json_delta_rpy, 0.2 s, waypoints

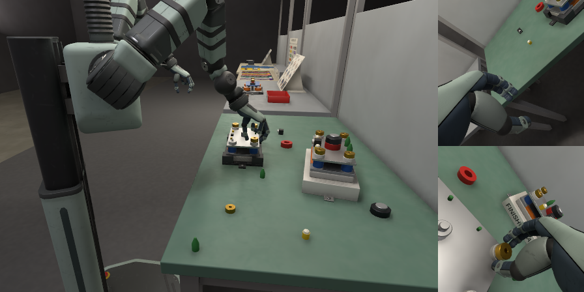R 474 -118 942, -1 -1 -100, 88 -47 0, 32, tips 13 17 104, 20 62 106, 5 62 105, -8 35 49. L 373 389 1016, 0 -1 -100, -94 34 -1, 37, tips 12 -15 105, 20 -64 105, 5 -64 105, -8 -34 55. Base. Camera 53 -863 1248, 34 86 -37, 93 -37 1

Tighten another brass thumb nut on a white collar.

{"right": {"position": {"x": 0.7, "y": 0.0, "z": -0.3}, "rotation": {"roll": 0.4, "pitch": -0.2, "yaw": 26.5}, "grip": 0.41, "thumb": {"thumb_x": -0.1, "thumb_y": -0.7, "thumb_z": 0.0}, "index": {"index_x": 0.5, "index_y": 0.1, "index_z": 0.0}, "middle": {"middle_x": 0.0, "middle_y": 1.2, "middle_z": 0.0}, "ring": {"ring_x": 0.0, "ring_y": -1.1, "ring_z": 5.0}}, "left": {"position": {"x": 0.7, "y": 0.1, "z": -0.4}, "thumb": {"thumb_x": 0.0, "thumb_y": 0.3, "thumb_z": 0.1}, "index": {"index_x": 0.0, "index_y": -0.1, "index_z": 0.0}, "middle": {"middle_x": 0.0, "middle_y": -0.1, "middle_z": 0.0}, "ring": {"ring_x": 0.0, "ring_y": 0.1, "ring_z": -0.6}}, "base": {"forward": 0.3, "left": 0.1, "turn_left": 0.0}}
